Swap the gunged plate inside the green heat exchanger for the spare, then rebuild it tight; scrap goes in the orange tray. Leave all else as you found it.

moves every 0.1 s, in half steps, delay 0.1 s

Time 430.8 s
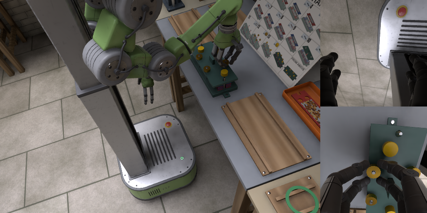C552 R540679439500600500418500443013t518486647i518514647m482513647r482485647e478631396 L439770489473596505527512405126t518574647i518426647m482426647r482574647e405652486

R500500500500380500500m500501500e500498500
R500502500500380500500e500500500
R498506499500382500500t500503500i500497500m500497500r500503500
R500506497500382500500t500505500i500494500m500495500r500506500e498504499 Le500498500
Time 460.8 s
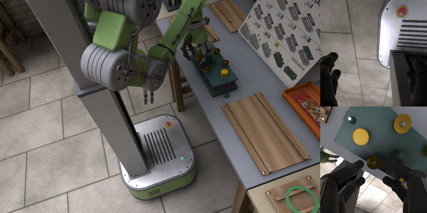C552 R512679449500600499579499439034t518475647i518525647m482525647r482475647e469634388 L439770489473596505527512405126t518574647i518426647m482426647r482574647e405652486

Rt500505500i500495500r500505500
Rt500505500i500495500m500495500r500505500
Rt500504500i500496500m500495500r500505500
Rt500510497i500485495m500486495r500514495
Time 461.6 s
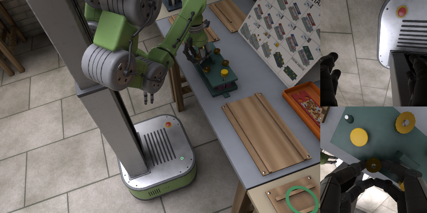C552 R513681449500600500579500439020t518482646i518518646m482506641r482495641e469636388 L439770489473596505527512405126t518574647i518426647m482426647r482574647e405652486

Rt500519492i500472488m500488495r500513494
Rt500518493i500474489m500489495r500512495
Rt500517494i500475490m500490496r500510496
R500500500500506500500t500515494i500478491m500493497r500508496
R498500503500534500500t500513495i500480492m500494498r500506497
R492500507500564500500t500511496i500483494m500497499r500503499
R493500509500582500500t500510497i500485495m500499500r500501500
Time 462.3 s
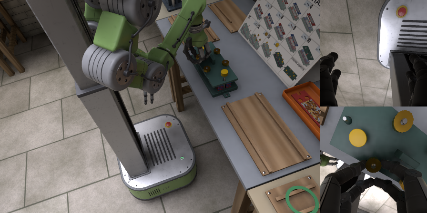C552 R512681449500600500573500432020t518482646i518518646m482506642r482494642e469636388 L439770489473596505527512405126t518574647i518426647m482426647r482574647e405652486

R494500511500586500500t500509497i500487495m500501500r500500501
R496500512500586500500t500505499i500493498m500506502r500495502
R497500513500584500500m500506502r500494501
R500500513500586500500t501504499i500494498m500505502r500495501e507506511
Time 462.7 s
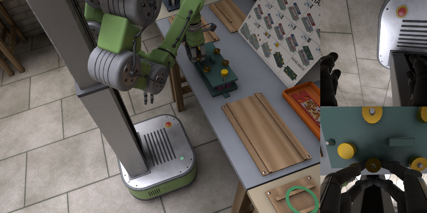C552 R511681452500600500522500402021t518482647i518519647m482508643r482493644e470640390 L439770489473596505527512405126t518574647i518426647m482426647r482574647e405652486

R501502511500586500500t501505498i500492498m500501501r500498501e505500509
R504502511500586500500t501507497i500489496m500497499r500503499e505500509
R504502511500580500500t501509497i500487496m500495498r500505498e505500509
R504500505500550500500t501511496i500485495m500494497r500507497e504498505
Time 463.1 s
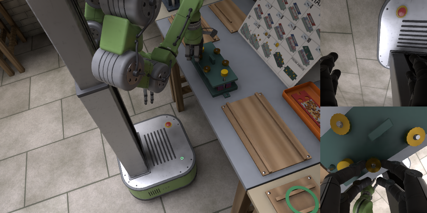C552 R511681454500600500461500408022t518481647i518519647m482512645r482489645e472641392 L439770489473596505527512405126t518574647i518426647m482426647r482574647e405652486

R502500501500520500500t501512495i499483494m500493497r500507497
Ri499483494m500495498
Rt501512496i499484494m500497499r500503499
Rt501509497i499488496m500498499r500502499
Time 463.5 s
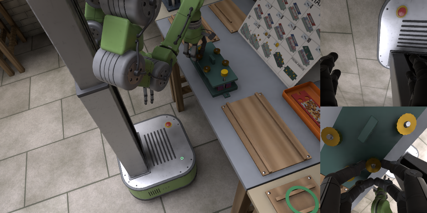C552 R512681455500600499442500419022t518481647i518519647m482507643r482494642e472640393 L439770489473596505527512405126t518574647i518426647m482426647r482574647e405651486

Rt500503499i500496499m500499500r500501500
Rt500499500i500501500m500501500r500499500
Rt500499500i500501500
Rt500498500i500502500m500502500r500498500
Rt500498500i500502500m500503500r500497500
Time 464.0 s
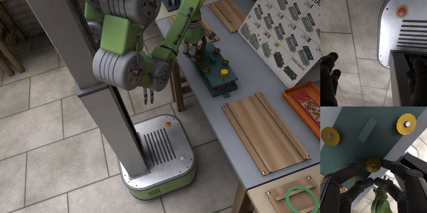C552 R512681455500600499442500419025t518479647i518521647m482508643r482493643e472640393 L439770489473596505527512405126t518574647i518426647m482426647r482574647e405651486

Rt500495500i500505500m500508501r500492501
Ri500503500m500511503r500488503
Rt501495500m500511503r500488503
Rm500508502
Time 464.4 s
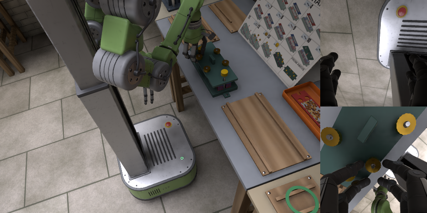C552 R512681455500600500442500419033t518475647i518524647m482517645r482484645e472640393 L439770489473596505527512405126t518574647i518426647m482426647r482574647e405651486

R498500499500494500500m500505501r500495501
R498500493500458500500t500501500
R494500488500418500500t500502500
R495500484500398500500i500498499m500500501
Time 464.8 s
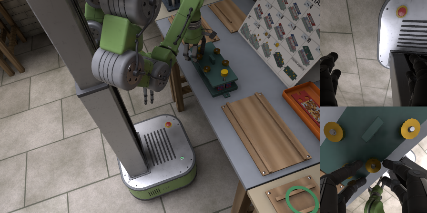C552 R511681454500600500459500409036t519473647i518525647m482523646r482477646e472640392 L439770490473596505527512405126t518574647i518426647m482426647r482574647e405651486

R501500483500394500500t500506498i500488497m500492498r500508498
R511500483500392500500t500507498i500484496m500490497r500510497
R524500486501390498500t500507498i500483496m500490497r500510497
R535500491502388497500t500497502i500497500m500507502r500493502
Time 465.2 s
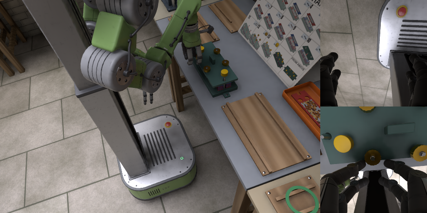C552 R507681449498600499540500408029t519481645i518525646m482514644r482486644e468634387 L438770489474596505527512405126t518574647i518426647m482426647r482574647e405651486

R543498500504394495500t500498502i500497500m500503503r500496503e499490502
R545498514504428495500t500502501i500497501m500502502r500498502e502500507
Rt500505500i500496500r500503501
Rt500501500i500495500
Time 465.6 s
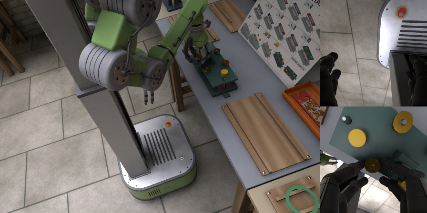C552 R513681449499600500578500438026t518479647i518521646m482518647r482482646e469633388 L439770490473596505527512405126t518574647i518426647m482426647r482574647e406652486

R494500495501498498500t500504498i500495498m500493498r500506498
Rt500514494i500480491m500479491r500520491
R498500496500506500500t500520491i500472486m500473486r500526486
R494500501499534502500t500523489i500467482m500474484r500525485
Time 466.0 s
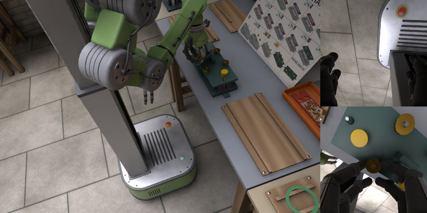C552 R513681449500600501579500439021t519481646i518519646m482506642r482493642e469633388 L439770489473596505527512405126t518574647i518426647m482426647r482574647e405652486

R489500504500566500500t499522490i500469484m500480489r500519489
R488500506500584500500t499522490i500469484
R487498507500588500500t500521491r500519490
R487498507500586500500i500470485
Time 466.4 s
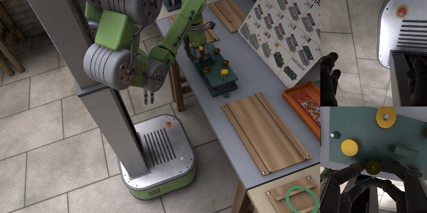C552 R512681451500600500544500410019t518483645i518517645m482505642r482494641e469635388 L439770490473596505527512405126t518574647i518426647m482426647r482574647e405651486

R488500509500588500500t501520492i500470486m500482490r500518491
R491500511502588501500t500519492i500472487m500483491r500517491
R493498512502588501500t500518493i500473488m500485492r500515492
R493498512502588501500t500516493i500475489m500487493r500513493
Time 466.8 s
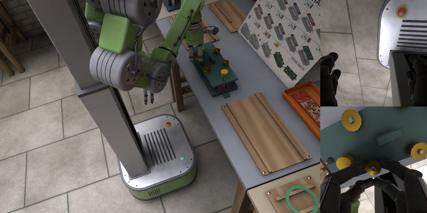C552 R512681453501600500485500401019t518483645i518518646m482505642r482494642e471639390 L439770489473596505527512405126t518574647i518426647m482426647r482574647e405651486

R496500512500582500500t500514494i500477490m500488494r500512494e507508511
R495500509500554500500t500513495i500479491m500490495r500510495e505500506
R492498507i500480492m500491496r500509496e502498501
Rt501512495r500508496e502500501
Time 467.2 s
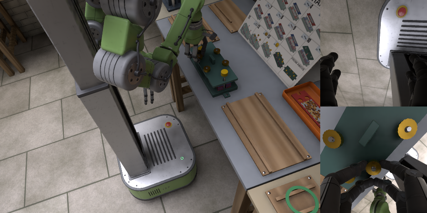C552 R513681454501600500443500418019t518483646i518518646m482505642r482494642e472641392 L439770489473596505527513405126t518574647i518426647m482426647r482574647e406651486

Rt501512496i500481493m500492497r500508497
Rt500509497i500486495m500494498r500506498
Rt500503499i500495498m500498499r500502499
Rt499500500i500500499m500500499r500500499
Rt500499500i500501500m500501500r500499500
Rt500498500m500502500r500498500
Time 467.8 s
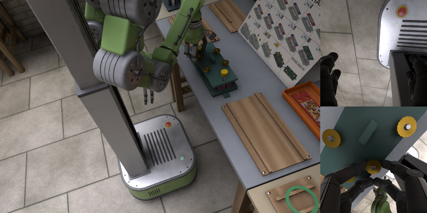C552 R512681455501600500443500418024t518481646i518520646m482506643r482492643e472641393 L439770489473596505527512405126t518574647i518426647m482426647r482574647e406651486

Rt500498500i500501500m500502500r500498500
Rt500495500i500504500m500508501r500492501
Rt500495500i500506500m500513502r500488502
Rt500497500i500504500m500513503r500488503
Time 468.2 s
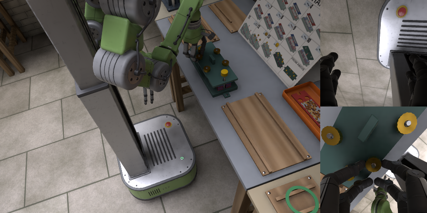C552 R511681455501600500442500418028t518478647i518522646m482509643r482490643e472641393 L439770490473596505527512405126t518574647i518426647m482426647r482574647e406651486

Ri500501500m500510502r500491502
Rt500501500i500499500r500495502
Rm500503501r500497501
Rm500502501
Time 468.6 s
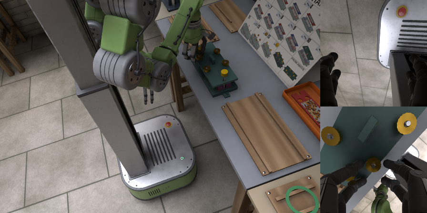C552 R512681455501600500442500419034t518475647i518525646m482523646r482477646e472641393 L439770490473596505527512405126t518574647i518426647m482426647r482574647e406651486

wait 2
R501488498t500499500m500501500r500498500
R501472498500500503500
R498458499r500499500e502462501 Le500502500
R500450497500496500500
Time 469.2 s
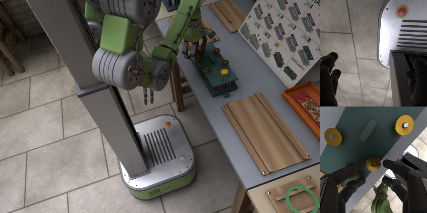C552 R512679455500600500442500419034t518475647i518525646m482525647r482475646e472639393 L439770489473596505527512405126t518574647i518426647m482426647r482574647e406651486

R503462490500482500500
R506482479500464500500
R508496466500438500500
R513498454500418500500e481492475
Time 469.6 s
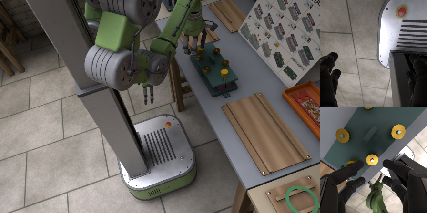C552 R512671452500600500458500409034t518475647i518525646m482525647r482475646e471631390 L439770489473596505527512405126t518574647i518426647m482426647r482574647e405651486

R515498448500406500500e480500477
R514500445498402499500e479502478
R513502444498400499500e477500480
R514502445497402500500e475496483
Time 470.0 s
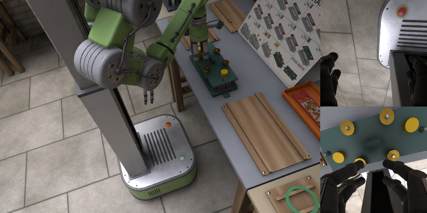C552 R515671441500600501524500403034t518475647i518525646m482525647r482475646e466631385 L439770489473596505527512405126t518574647i518426647m482426647r482574647e405652486

R514500450499406502500e477494487
R511500456500416500500e477492490
R508508466498438499500
R506516479498460499500
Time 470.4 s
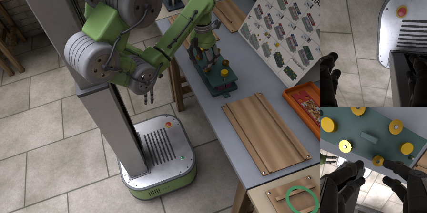C552 R518671432500600501573501432034t518475647i518525646m482525647r482475646e462630383 L439770489473596505527512405126t518574647i518426647m482426647r482574647e405652486

R503534490497480500500
R502546497
R500542500500500500500
R500528500t500503500i500498500m500497500r500502500
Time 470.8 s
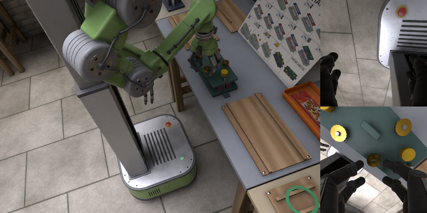C552 R519679429500600499585500447034t518475647i518525646m482525647r482475646e460633382 L439770489473596505527512405126t518574647i518426647m482426647r482574647e405652486

R500514500t500505500i500496500m500495500r500505500
Rm500495500
Rt500505500i500496500m500495500r500504500
Rt500505500i500496500m500495500r500505500
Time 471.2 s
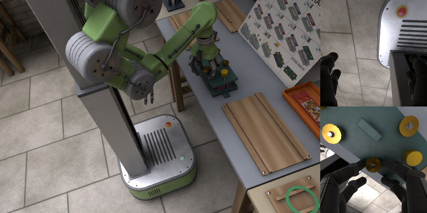C552 R519681429500600500585500447027t518479647i518522646m482521647r482479646e460634382 L439770489473596505527512405126t518574647i518426647m482426647r482574647e405651486

Rt500501500i500499500m500499500r500501500
Rt500511496i500485495m500486495r500514495
Rt500520490i500471486m500473486r500527487
Rt500525487i500464481m500468481r500532482
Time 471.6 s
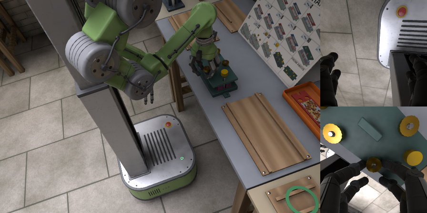C552 R518681429500600500585500447024t518481647i518521646m482516646r482484646e460634382 L439770489473596505527512405126t518574647i518426647m482426647r482574647e405652486

Rt500518492i500473488m500486493r500514493
Rt500516493i500476489m500490495r500510495
Rt501518492i500473488m500488494r500512494
Rt501512495i500481493m500495498r500505498
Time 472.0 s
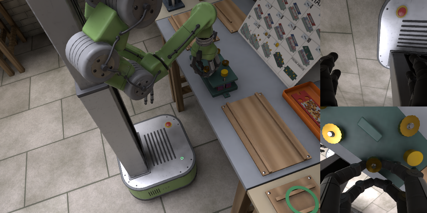C552 R518681429500600500585500447021t518482646i518519646m482505641r482494641e460634382 L439770489473596505527512405126t518574647i518426647m482426647r482574647e405652486

R500498500500506500500t500507498i500488496m500501501r500499501
R496498502500538500500
R492500507500572500500t500508497
R491500511501590498500
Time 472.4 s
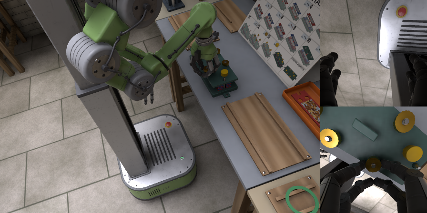C552 R518681430500600500574500433022t518481646i518519646m482507642r482493642e460635382 L439770489473596505527512405126t518574647i518426647m482426647r482574647e405651486

R493500512500594500500t500511496i500486495m500497499r500502499
R495500514500596500500t500512495i500483493m500494497r500505497
R497500513500596500500t500514494i500481492m500492496r500508496
R500500513500594500500t500516493i500478491m500490495r500510495
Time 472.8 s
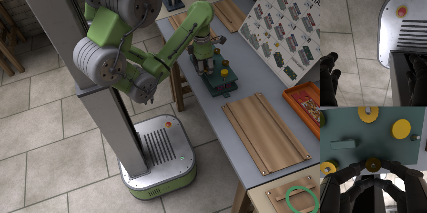C552 R516681433500600500506500400021t518481646i518519646m482506642r482493642e462640383 L439770489473596505527512405126t518574647i518426647m482426647r482574647e405651486

R502498514500588500500t500514494i500480492m500493496r500507496
R501498508500558500500t500513495i500483494m500495498r500505498
Rt500511496i500485495m500497499r500503499
Rt500509497i500488496m500500501r500500501
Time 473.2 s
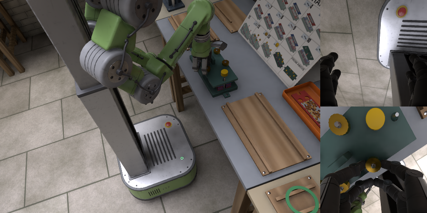C552 R517681435500600500465500406021t518481646i518519646m482506642r482493642e464642384 L439770489473596505527512405126t518574647i518426647m482426647r482574647e405652486

Rt500511496i500485495m500497499r500503499
Rt500509497i500488496
Rt500503499i500496499m500498499r500502499
Rt500499500i500501500m500501500r500499500
Rt500499500i500501500
Rt500499500i500502500m500502500r500498500
Rt500498500i500502500m500503500r500497500
Rt500497500i500504500m500504500r500496500
Ri500502500
